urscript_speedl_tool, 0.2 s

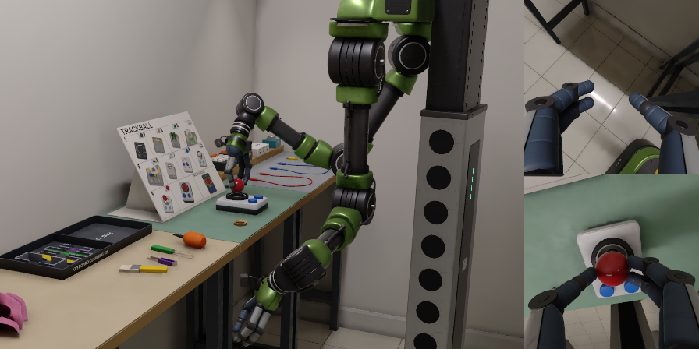R -66 493 2056, 0 100 0, 47 0 88, 36, tips 0 -26 144, 12 27 146, -12 26 146. L -35 720 1484, -56 82 -11, -20 0 98, 44, tips 0 31 145, 12 -30 147, -12 -30 146. Base. Camera 1379, 1 22 98, 100 -2 0

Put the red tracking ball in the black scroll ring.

speedl(in_tool([-0.001, 0.000, 0.056, 0.00, 0.00, 0.00]), a=5) # right
rq_move(214) # right
set_thumb([0.000, 0.000, 0.000]) # right
set_index([0.000, 0.000, 0.000]) # right
set_middle([0.000, 0.000, 0.000]) # right
speedl(in_tool([0.000, 0.000, 0.000, 0.00, 0.00, 0.00]), a=5) # left
rq_move(165) # left
set_thumb([0.000, 0.000, 0.000]) # left
set_index([0.000, 0.000, 0.000]) # left
set_middle([0.000, 0.000, 0.000]) # left
set_base([0.000, 0.000, 0.00])
